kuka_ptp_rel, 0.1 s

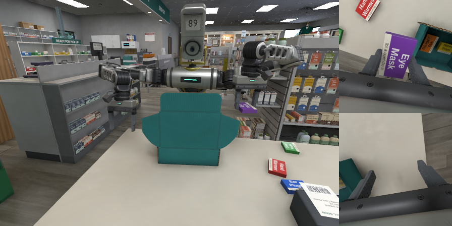R joints 106 53 -102 101 -88 82 -134, 486 -248 136, 18 1 -98, 3 -100 0, 89. L joints 134 54 -115 107 117 -94 60, 398 250 239, 0 0 -100, 20 -98 0, 54. Torso joints 338. Base. Camera 1085 98 446, -91 -21 -35, -22 97 0

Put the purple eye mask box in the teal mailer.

R: PTP_REL {A1 -0.16, A2 0.02, A3 -0.09, A4 0.10, A5 -0.17, A6 -0.20, A7 0.09}
L: PTP_REL {A1 -2.58, A2 -3.36, A3 -0.15, A4 0.66, A5 -0.89, A6 3.69, A7 3.15}
L: GRIP(52.0)
SET_torso({t1 1.8})
